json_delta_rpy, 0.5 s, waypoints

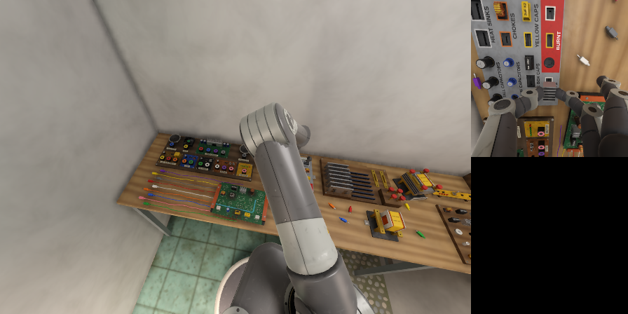R 570 186 105, -4 -1 -100, -97 -24 5, 17, tips 0 -21 175, 30 96 175, 0 19 177, -30 97 175. Base. Head 26 53. Camera 6 189 930, 53 26 -80, 44 -90 0

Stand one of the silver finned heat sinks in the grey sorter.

{"arm": {"position": {"x": 142.2, "y": -44.9, "z": -5.6}, "rotation": {"roll": 0.2, "pitch": -0.5, "yaw": 1.4}, "grip": 0.01, "thumb": {"thumb_x": 0.0, "thumb_y": 25.6, "thumb_z": -12.1}, "index": {"index_x": 0.0, "index_y": -1.5, "index_z": 0.3}, "middle": {"middle_x": 0.0, "middle_y": -39.9, "middle_z": -22.1}, "ring": {"ring_x": 0.0, "ring_y": -2.1, "ring_z": 1.2}}, "base": {"forward": -0.1, "left": 0.0, "turn_left": 0.0}, "head": {"pan": -0.1, "tilt": 0.0}}
